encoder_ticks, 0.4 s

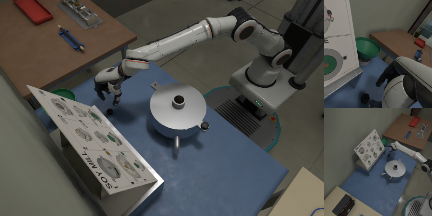R joints 18 48 56 -43 56 50, 837 -306 88, 15 8 -99, 41 -91 -1, 24, tips 21 35 176, 22 99 178, 9 62 105, -14 57 94, -30 56 85. Torso joints 344. Base. Camera 1032 284 888, -37 -42 -83, -78 62 4
2251,2590,2684,1560,2681,2622,24,21,35,176,22,99,178,9,62,105,-14,57,94,-30,56,85,344,0,0,2048

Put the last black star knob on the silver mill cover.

2249,2593,2711,1550,2647,2660,24,20,35,176,21,98,178,9,62,105,-14,57,94,-30,56,84,344,0,0,2048
